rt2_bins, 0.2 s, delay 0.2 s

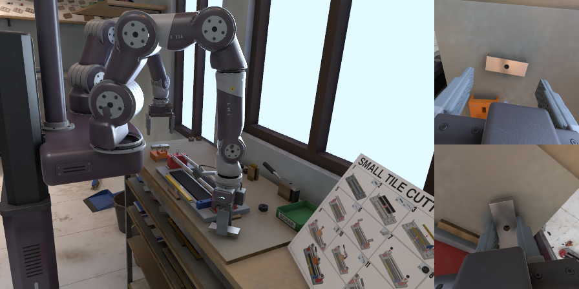R 298 -324 32, -1 0 -100, -74 -67 1, 29. L 383 390 94, 0 0 -100, 99 -12 0, 94. Base. Camera -117 -946 497, 49 82 -30, 86 -50 6

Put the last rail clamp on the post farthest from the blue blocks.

0 131 133 156 128 128 142 254 128 128 108 128 128 128 0 128 128 128
